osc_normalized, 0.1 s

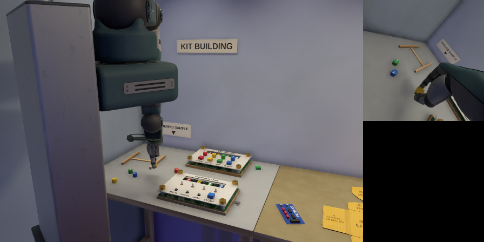R 337 378 71, 1 0 -100, 61 80 1, 7, tips 15 30 124, 16 60 125, 7 44 66. Base. Camera -223 -601 550, 56 79 -26, 81 -58 -1

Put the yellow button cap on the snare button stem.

[0.005, -0.138, 0.008, -0.016, -0.008, -0.035, 1.00, 0.000, 0.000, 0.000, 0.000, 0.000, 0.000, 0.000, 0.000, -0.011, 0.000, 0.000, 0.000]
